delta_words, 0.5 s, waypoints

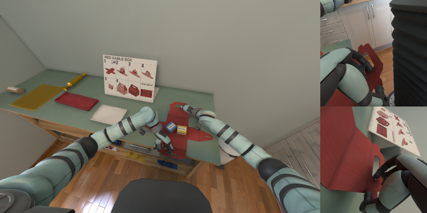R 176 553 475, 16 70 70, -85 -26 45, 19, tips 13 18 91, 14 60 92, 5 38 53. L 9 552 184, -14 83 -54, -97 0 24, 21, tips 14 -16 91, 14 -62 92, 5 -37 57. Base. Head 4 44. Camera 597, -1 75 67, 100 1 0

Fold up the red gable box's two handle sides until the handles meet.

R left 2 up 5 near 8 tipaway 4 tipright 1 close 15t502509497i502489495m500500500 L right 2 up 5 away 8 tipnear 2 close 14t500496499i500504498m500500500 B500500500
